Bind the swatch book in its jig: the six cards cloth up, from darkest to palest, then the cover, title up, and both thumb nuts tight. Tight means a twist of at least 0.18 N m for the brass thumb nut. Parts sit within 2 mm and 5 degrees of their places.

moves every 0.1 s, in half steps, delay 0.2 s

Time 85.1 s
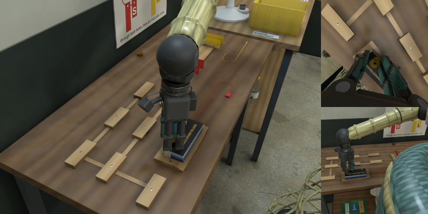C537 R507627387499600500483500599036e556539492

R501498499500502500473
hold
hold
hold
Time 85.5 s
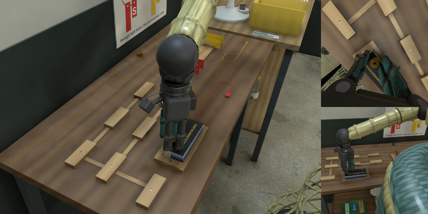C537 R507627387499600500483500599023e556539492

R500500500500502500500
R500500500500534500500e500498500
R500500500500574500500
R500500500500596500500e502480493
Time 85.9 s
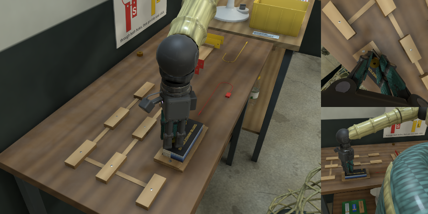C537 R507627387500600500487500599022e556539492

R500500500500600500500e502482493
R500500500500600500500e502478490
R500500500501600501500e503474492
R500500500501600501500
